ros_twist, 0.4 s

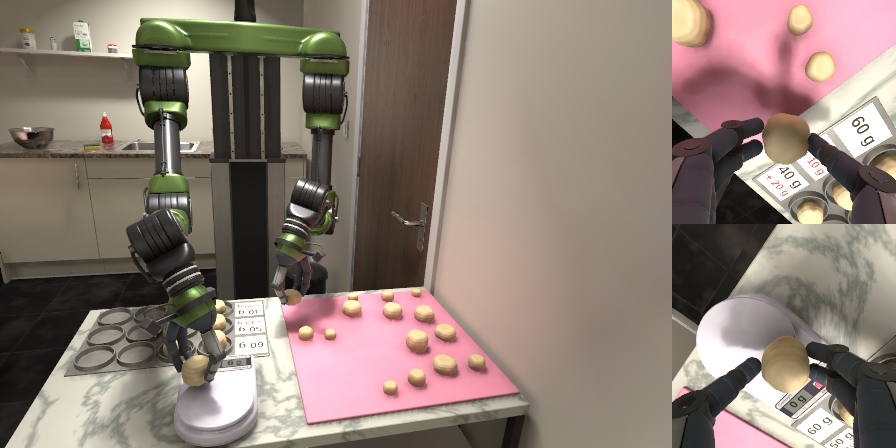R 717 -115 89, 1 0 -100, -71 -71 -1, 42, tips 0 -30 145, 12 29 146, -12 28 146. L 469 79 83, -1 0 -100, 72 -70 -1, 38, tips 0 28 145, 12 -27 147, -12 -27 147. Base. Camera 1361 -34 563, -92 22 -32, 22 97 4

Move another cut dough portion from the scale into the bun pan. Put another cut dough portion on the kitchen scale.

right_twist: {linear: {x: -0.123, y: -0.101, z: 0.000}, angular: {x: 0.00, y: 0.00, z: 0.00}}
right_gripper: {position: 0.039}
right_thumb: {thumb_x: 0.000, thumb_y: 0.000, thumb_z: 0.000}
right_index: {index_x: 0.000, index_y: 0.000, index_z: 0.000}
right_middle: {middle_x: 0.000, middle_y: 0.000, middle_z: 0.000}
left_twist: {linear: {x: 0.202, y: -0.118, z: 0.005}, angular: {x: -0.01, y: 0.00, z: 0.07}}
left_gripper: {position: 0.035}
left_thumb: {thumb_x: 0.000, thumb_y: 0.000, thumb_z: 0.000}
left_index: {index_x: 0.000, index_y: 0.000, index_z: 0.000}
left_middle: {middle_x: 0.000, middle_y: 0.000, middle_z: 0.000}
cmd_vel: {linear: {x: 0.000, y: 0.000}, angular: {z: 0.000}}
